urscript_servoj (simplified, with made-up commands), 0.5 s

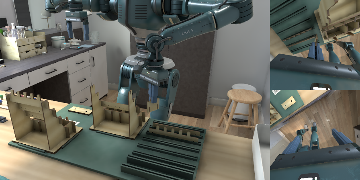R joints 88 59 -72 138 -79 101 -100, 298 -199 312, 1 0 -100, 0 -100 0, 110. L joints 91 67 -113 116 80 -70 31, 384 306 137, 1 1 -100, -34 -94 -1, 3. Torso joints 483. Base. Camera 1035 727 487, -73 -57 -38, -61 79 -1
right: servoj([1.5313, 1.0237, -1.2626, 2.4065, -1.3841, 1.7699, -1.7446])
right: rq_move(0)
left: servoj([1.5841, 1.1727, -1.9730, 2.0181, 1.3885, -1.2184, 0.5353])
left: rq_move(248)
set_torso([0.483])
set_base([0.000, 0.000, 0.0000])

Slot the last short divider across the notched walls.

right: servoj([1.5301, 1.0242, -1.2633, 2.4063, -1.3858, 1.7689, -1.7456])
left: servoj([1.5662, 1.0422, -1.9575, 2.1402, 1.3418, -1.2440, 1.1686])
left: rq_move(255)
set_base([0.000, 0.000, -0.0001])
